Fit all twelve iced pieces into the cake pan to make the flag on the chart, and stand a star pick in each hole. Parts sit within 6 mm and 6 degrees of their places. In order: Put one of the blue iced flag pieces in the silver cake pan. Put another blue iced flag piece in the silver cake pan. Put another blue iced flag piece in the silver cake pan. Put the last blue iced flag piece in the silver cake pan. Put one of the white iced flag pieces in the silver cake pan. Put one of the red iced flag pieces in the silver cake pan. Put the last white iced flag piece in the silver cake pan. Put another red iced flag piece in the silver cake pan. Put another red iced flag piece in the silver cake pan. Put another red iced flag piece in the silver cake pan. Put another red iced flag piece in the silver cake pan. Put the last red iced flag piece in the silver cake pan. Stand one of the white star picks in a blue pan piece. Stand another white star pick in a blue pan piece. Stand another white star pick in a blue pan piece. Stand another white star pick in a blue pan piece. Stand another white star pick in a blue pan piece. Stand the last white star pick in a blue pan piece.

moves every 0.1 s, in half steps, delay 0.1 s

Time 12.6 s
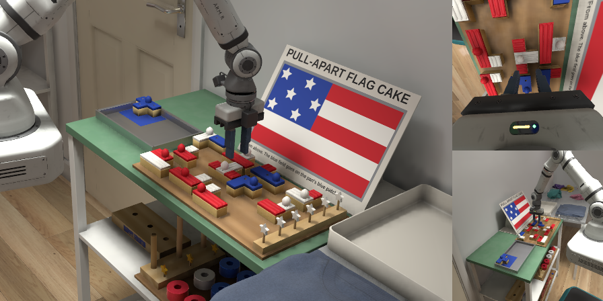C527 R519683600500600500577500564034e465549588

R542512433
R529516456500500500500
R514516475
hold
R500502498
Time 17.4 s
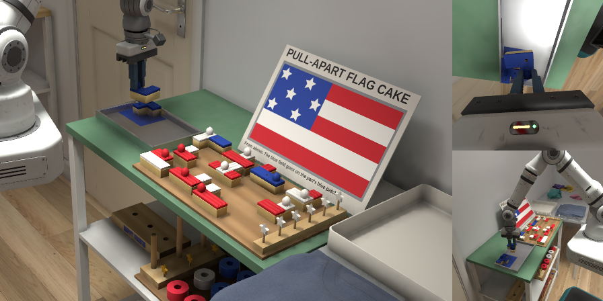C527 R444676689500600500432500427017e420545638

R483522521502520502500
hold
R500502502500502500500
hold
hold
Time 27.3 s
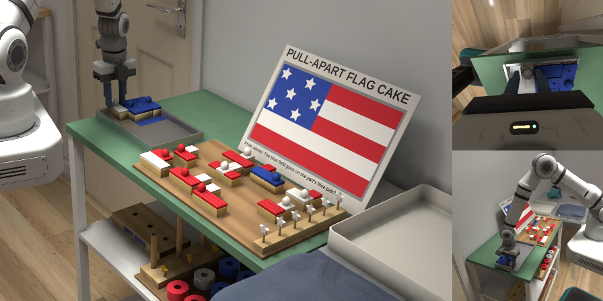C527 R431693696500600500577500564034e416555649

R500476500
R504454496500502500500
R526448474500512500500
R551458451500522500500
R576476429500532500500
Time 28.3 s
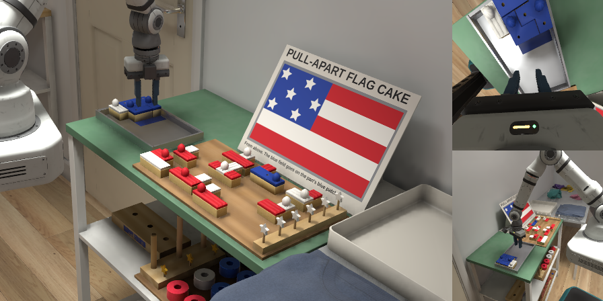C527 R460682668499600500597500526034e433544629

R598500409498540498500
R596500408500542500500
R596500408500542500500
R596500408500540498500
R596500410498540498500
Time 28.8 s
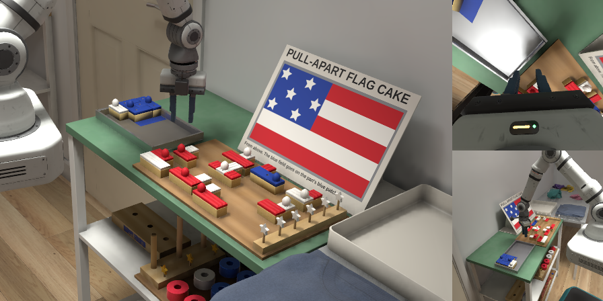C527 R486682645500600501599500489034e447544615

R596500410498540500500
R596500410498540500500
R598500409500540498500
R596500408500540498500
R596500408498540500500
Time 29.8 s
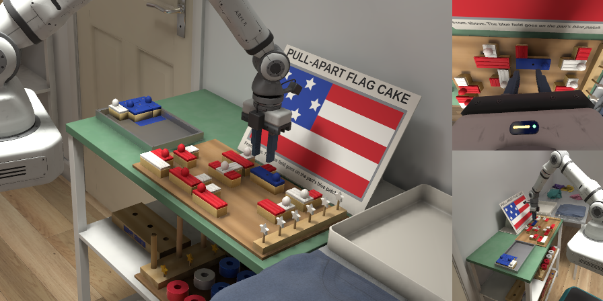C527 R534683600499600500569501427034e471557587

R532518470500514498500
R513512487
hold
hold
hold
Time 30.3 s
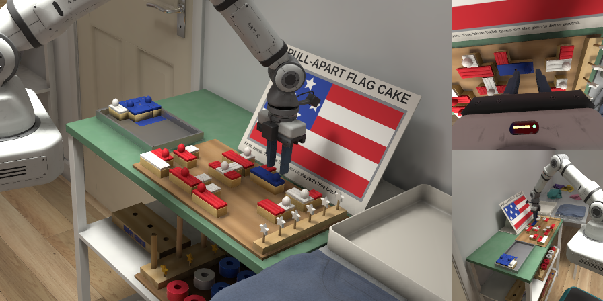C527 R539686596500600500564500423034e474561585

hold
R500516500
R500532500
R500534500
R500524500
hold
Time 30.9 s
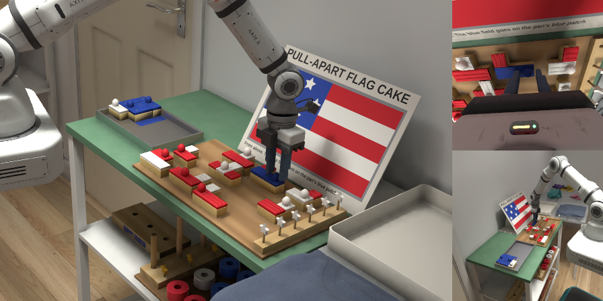C527 R539691596500600500564500423034e476565585

R500504500
hold
hold
R500500500500500500466
hold
hold
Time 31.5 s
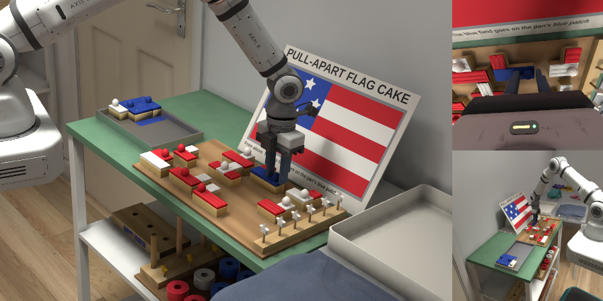C527 R539693596500600500564500423032e477565585

hold
hold
hold
R500496498
R500480498
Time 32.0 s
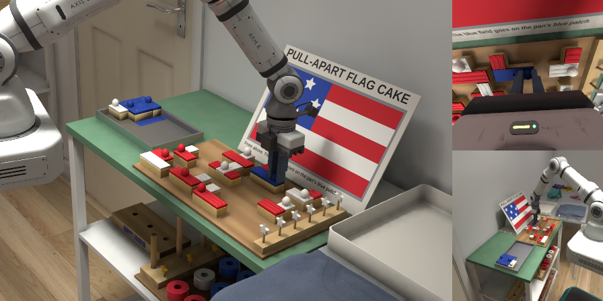C527 R539692596500600500564500423017e477565585

R498460500
R498440500
R492430507500504500500
R466436532500518502500
R436448564500532502500
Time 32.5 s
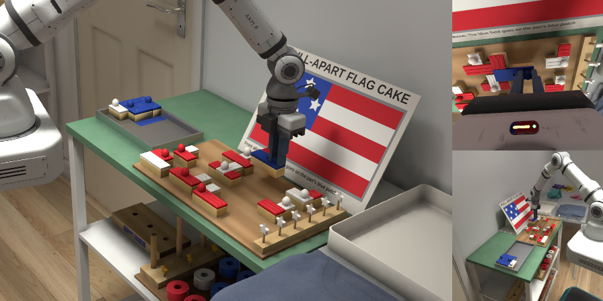C527 R536678598500600500560500420017e470555586

R415470586498542500500
R408488592500548500500
R404498594500550502500
R404500596500550502500
R404500596500548500500
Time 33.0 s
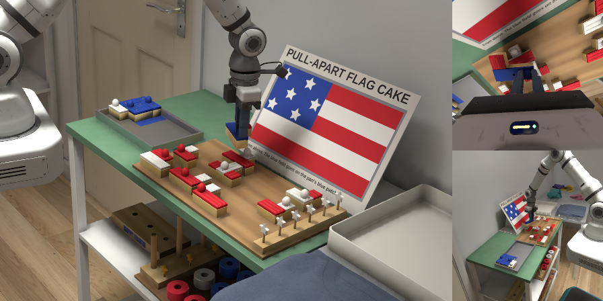C527 R512674621500600499522499402017e457544599

R404500594502548500500
R404500594502550500500
R406500594500550502500
R406500594500550502500
R406498594502550500500
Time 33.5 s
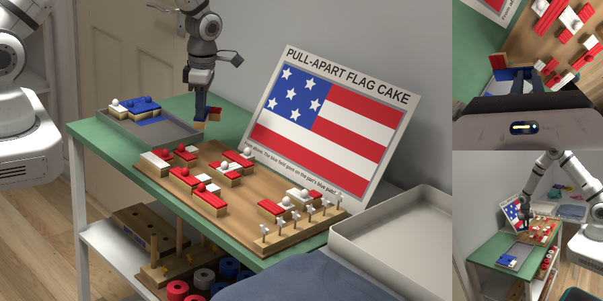C527 R488675646500600499478499402017e444540613

R404498594502550500500
R404500596500548500500
R406502596500548502500
R408502594502548502500
R415506584502546500500
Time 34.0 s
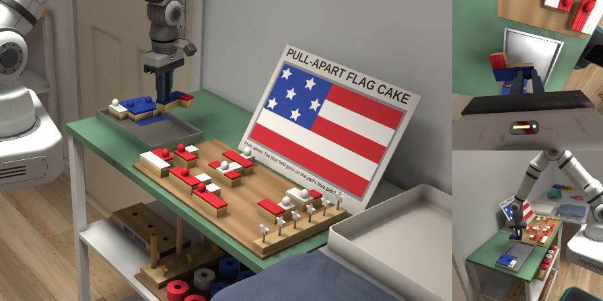C527 R463675670500600500439500421017e431540626

R429512573500540500500
R451520551500526500500
R472524530502514502500
R487516513502508502500
hold
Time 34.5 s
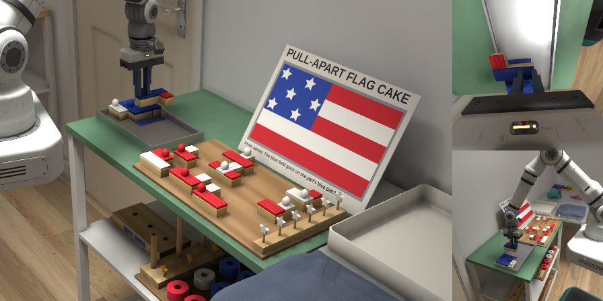C527 R451679682500600500423500436017e425544635

R500500500
hold
hold
hold
R500516500
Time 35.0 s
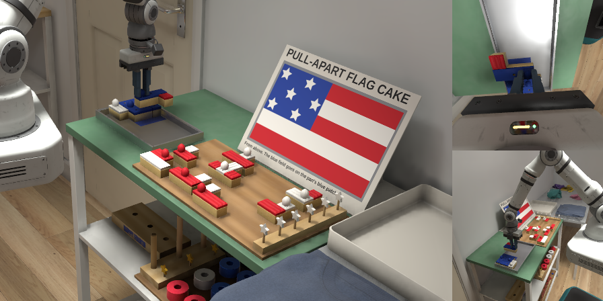C527 R451679682499600500423500436017e425544635

R500532500
R500540500
R500534502
R500530504
R501530508
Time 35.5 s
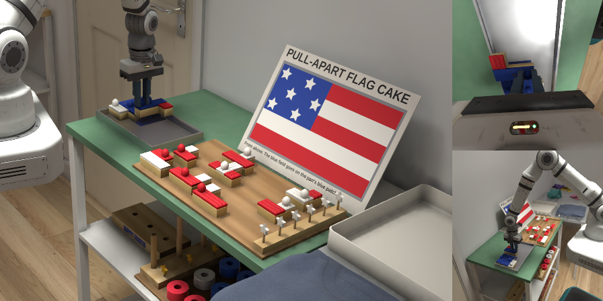C527 R451688682499600500423500436017e428550639

R501530508
R500528504
R500516500
R500506498
hold
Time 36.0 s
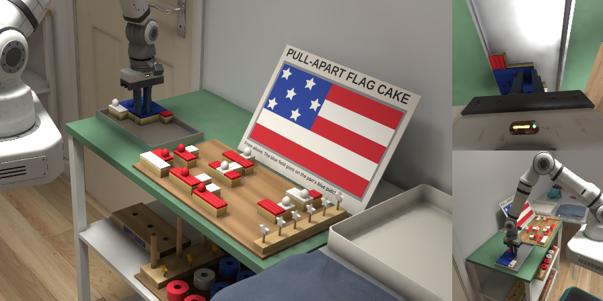C527 R451693683500600500423500436017e429554642

hold
R500500500500500500517
hold
hold
hold
hold
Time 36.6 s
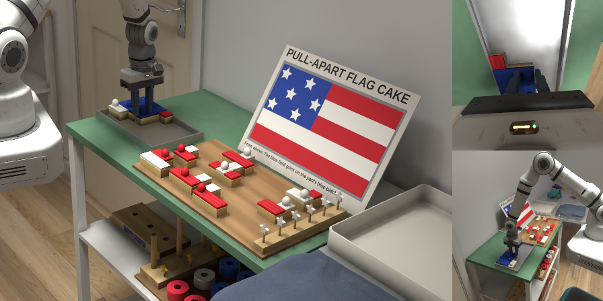C527 R451693683500600500423500436034e429554642

hold
R500486500
R500464500
R513450485
R536452462
R562466436
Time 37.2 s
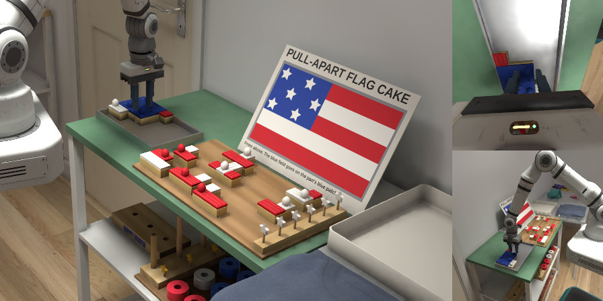C527 R453686681500600500423500436034e429548636

R579482417
R588494406
R592498404
R592500404
R592500404
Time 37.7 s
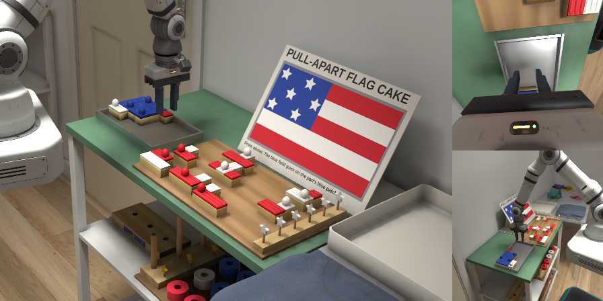C527 R474682659499600501423500436034e442545622

R590500404
R592500404
R592500404
R592500404
R592500404
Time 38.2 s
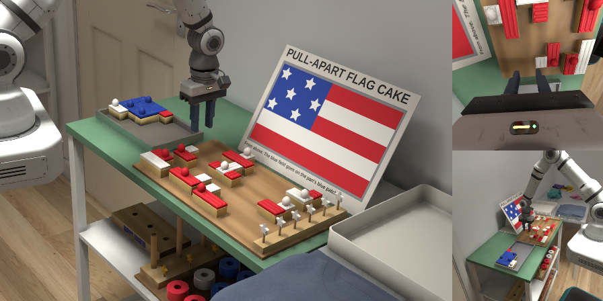C527 R498683635499600501423500436034e456547607

R590500404
R592500404
R592498404
R592500404
R592500406
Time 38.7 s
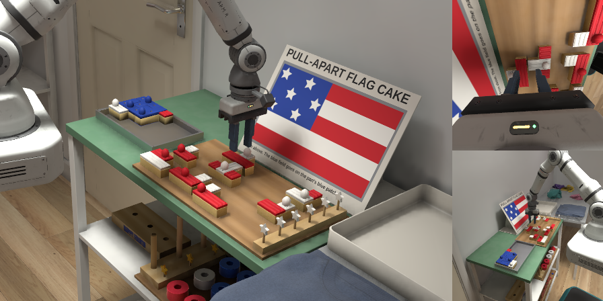C527 R523682610499600500423500436034e467553591

R590500406
R590500404
R586502408
R577506419
R560512438
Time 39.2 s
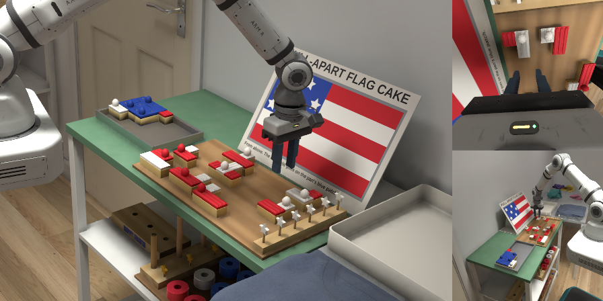C527 R546683586499600500423500436034e477564578

R539518459
R523516479
R509508491
hold
hold
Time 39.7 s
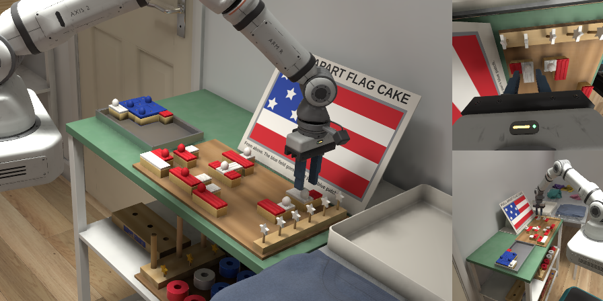C527 R554686578500600500423500436034e480570575

hold
R500516500
R498530500
R498534500
R500524500
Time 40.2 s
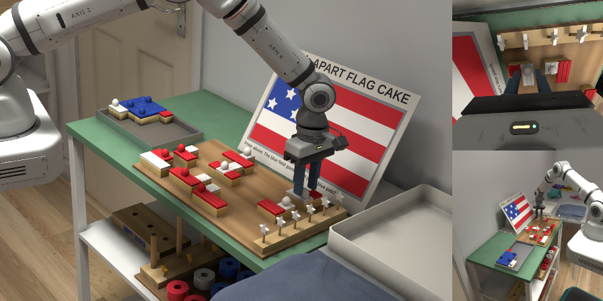C527 R553691578500600500423500436034e481573575

R500512500
hold
hold
hold
R500500500500500500466
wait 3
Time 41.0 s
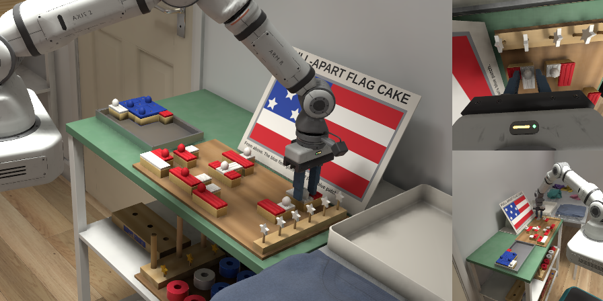C527 R554693578500600500423500436029e482574575

hold
hold
hold
hold
R500488500
R498470500
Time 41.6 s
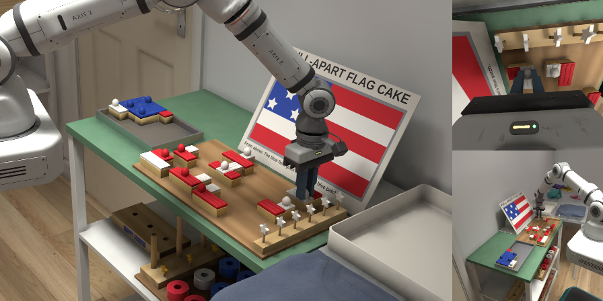C527 R554692578500600500423500436017e482574575

R498450500
R500434500
R487430517500486500500
R457440547500458500500
R433460574500436500500
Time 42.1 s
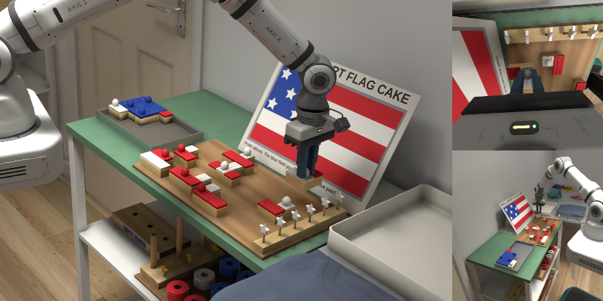C527 R550677582500600500432500427017e476562577

R424480589500424500500
R420496591500420502500
R418500591500420502500
R418498593500420502500
R420498593500420500500
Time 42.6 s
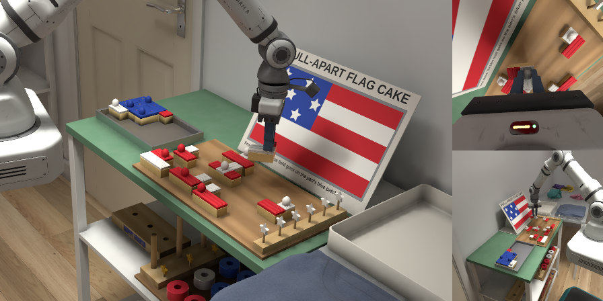C527 R529674605500600500496500400017e465550590

R420500591500420500500
R418500591500420502500
R418498591502420502500
R418500591502420502500
R420500591500420500500
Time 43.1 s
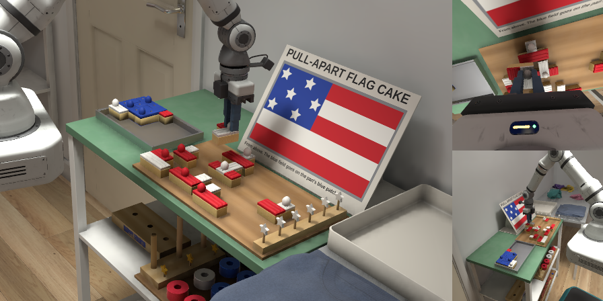C527 R507674629500600500563500423017e454544603

R420500593500420500500
R420498593500420500500
R418498591500420502500
R420500591500420502500
R420500591502420502500
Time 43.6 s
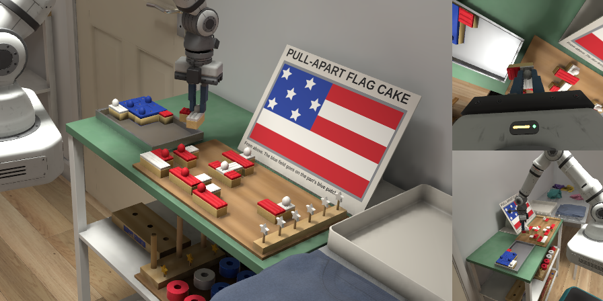C527 R486674653501600499599499484017e443542617

R420500591502420502500
R418500591500420500500
R423504587500424500500
R431510579500432502500
R448518559502450502500
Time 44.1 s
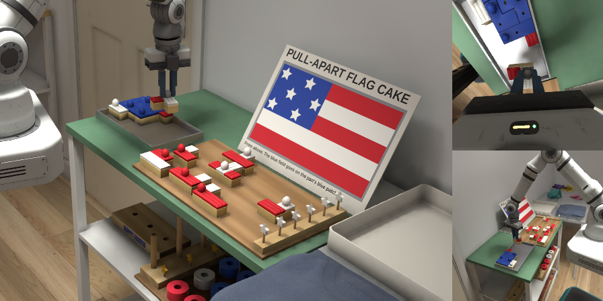C527 R466675676500600499586500551017e432543629

R468524538502468500500
R485522519502484500500
R494510506500494500500
hold
hold
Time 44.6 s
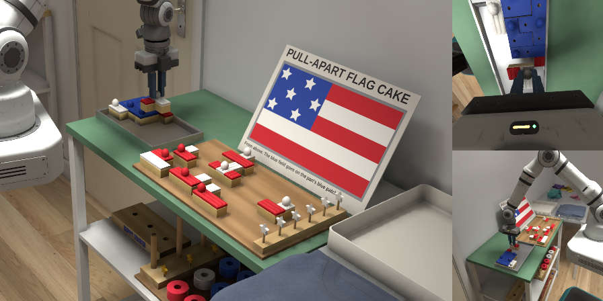C527 R461679681501600500577500564017e431546634

hold
R502516500
R500532500
R500540500
R500534500
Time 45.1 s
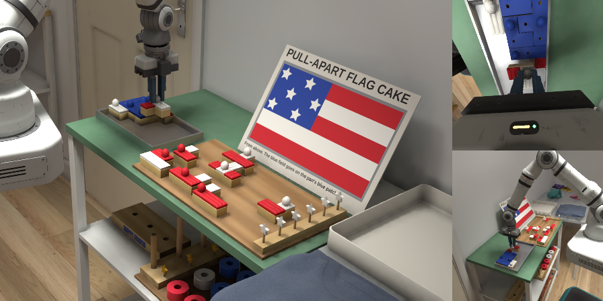C527 R461685681500600500577500564017e432550636

R500530504
R501528508
R501530508
R500528504
R500518500
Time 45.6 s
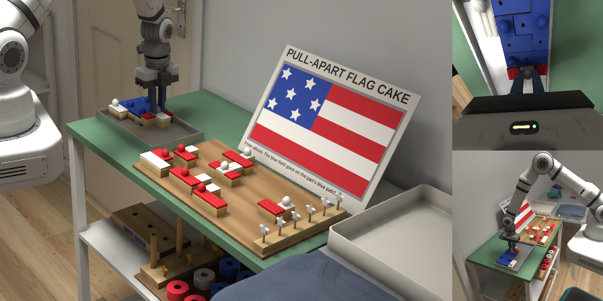C527 R461693682500600500577500564017e434555640

hold
R500502498
hold
R500502498500500500517
hold
hold
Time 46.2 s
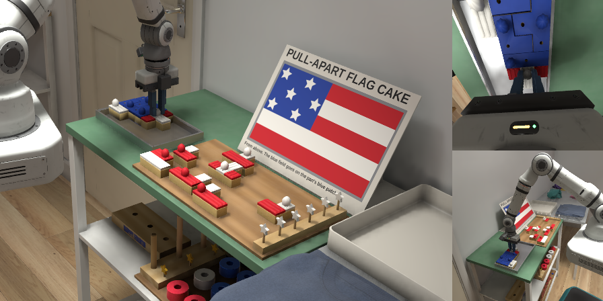C527 R461693682501600500577500564022e435556640

hold
hold
hold
R500496500
R500476500
R502454496
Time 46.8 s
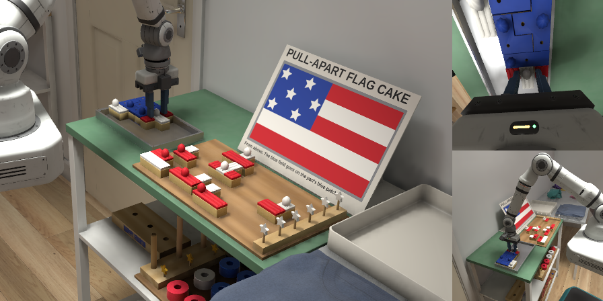C527 R461692682500600500577500564034e434555639

R508448471
R518456441
R530474410
R535488394
R537496385
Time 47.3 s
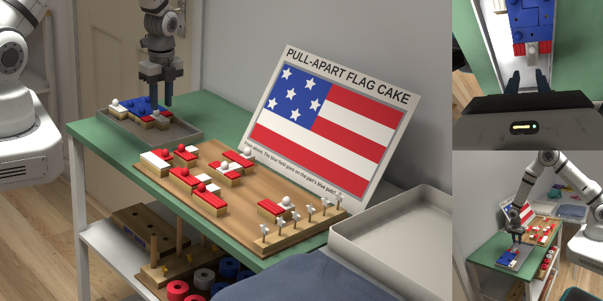C527 R467683665501600500577499564034e436545627

R537498385
R537500385
R537500385
R539500385
R539500385
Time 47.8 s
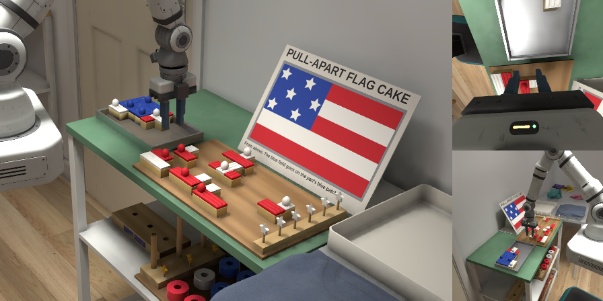C527 R477682636501600501577499564034e445540611

R537500385
R537500385
R539500385
R539500385
R539500385
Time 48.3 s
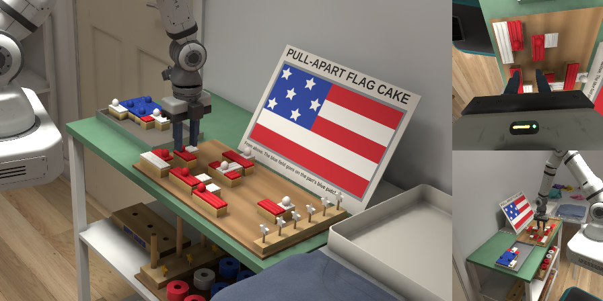C527 R487683606500600501577499564034e452538593

R537500387
R533504398
R530508412
R522514436
R514518461
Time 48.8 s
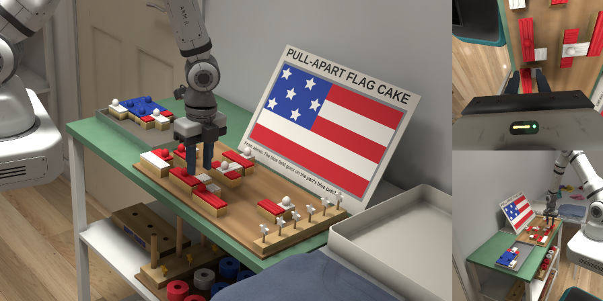C527 R495684582501600500577499564034e458540578

R507514484
hold
R500500500500500500500
hold
hold
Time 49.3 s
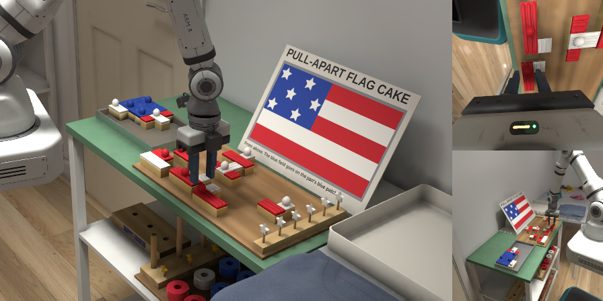C527 R496686580501600500577500564034e459542577

R500516500
R500530500
R500534500
R500524500
R498512500
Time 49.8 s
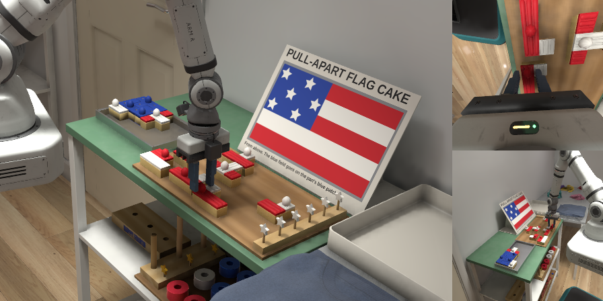C527 R496692580500600500577500564034e464546577

hold
R500500500
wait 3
R500500500500500500466
hold
hold
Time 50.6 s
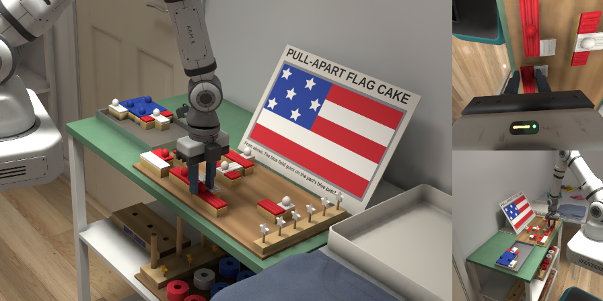C527 R496693580501600500577500564025e464546577

hold
hold
hold
R500490500
R500470500
R498450500
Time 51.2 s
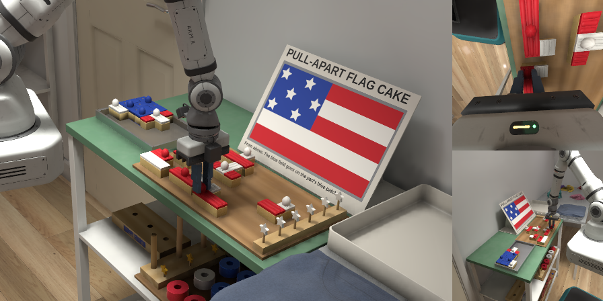C527 R496690580500600500577500564017e462544577

R498434500
R495432512500516502500
R488444537500542502500
R482462559500566500500
R477480572500580500500
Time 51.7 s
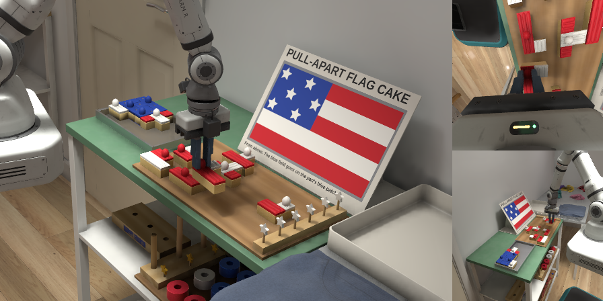C527 R494676585500600500588500548017e451534580

R475492576500588500500
R475498578500590502500
R475500580500592500500
R475500580500592500500
R473500578500590500500
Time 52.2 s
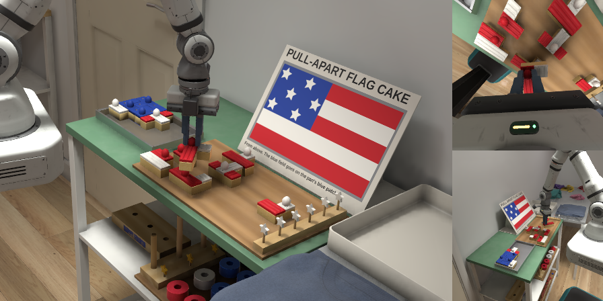C527 R487675607500600499593499463017e446533592

R475498578502590500500
R475500578502592500500
R475500578502592500500
R473500578500590500500
R475498578500590500500
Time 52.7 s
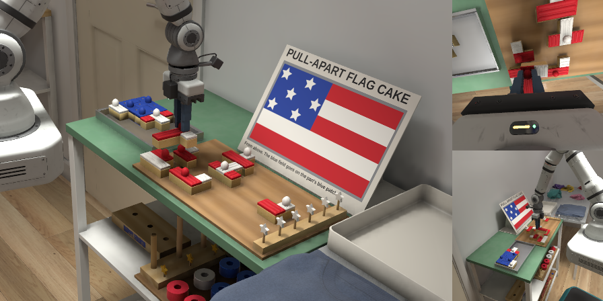C527 R481675625500600500545500410017e442534603

R475500580500592500500
R475500580502592500500
R475500578502590500500
R473502576502590500500
R477508574500586500500
